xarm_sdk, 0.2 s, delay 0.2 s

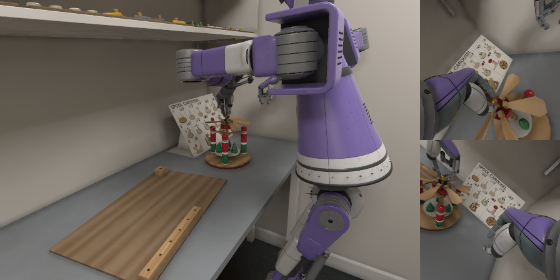R 329 -460 252, 0 0 -100, 98 17 0, 7, tips 15 31 124, 15 63 125, 6 43 74, -10 40 66. L 417 -200 235, 0 0 -100, -80 60 0, 11, tips 15 -34 124, 24 -59 125, 6 -59 125, -10 -41 61. Base. Camera -139 780 501, 53 -78 -33, -84 -55 -4
right.set_servo_cartesian([328.8, -460.2, 251.6, -179.7, -0.1, 100.0])
right.set_gripper_position(64)
right.move_thumb(14.8, 30.9, 123.8)
right.move_index(15.5, 62.9, 125.3)
right.move_middle(6.2, 43.4, 74.2)
right.move_ring(-10.1, 39.9, 65.7)
left.set_servo_cartesian([416.7, -200.1, 235.0, -179.9, -0.1, -127.1])
left.set_gripper_position(94)
left.move_thumb(15.4, -33.6, 124.3)
left.move_index(24.0, -59.3, 125.0)
left.move_middle(6.0, -59.0, 125.2)
left.move_ring(-9.9, -40.9, 61.0)
base.move(0.0, 0.0, 0.0)

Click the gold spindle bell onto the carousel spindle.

right.set_servo_cartesian([329.4, -460.5, 251.4, -179.7, -0.1, 100.1])
right.set_gripper_position(65)
right.move_thumb(14.9, 31.1, 123.9)
right.move_index(15.3, 62.8, 125.3)
right.move_middle(6.1, 43.5, 74.3)
right.move_ring(-10.2, 40.0, 65.4)
left.set_servo_cartesian([415.9, -199.2, 225.7, -180.2, 0.0, -127.1])
left.set_gripper_position(0)
left.move_thumb(15.4, -42.5, 121.8)
left.move_index(22.8, -56.3, 124.5)
left.move_middle(6.0, -54.6, 123.9)
left.move_ring(-9.9, -40.8, 60.9)
base.move(0.0, -0.1, 0.0)
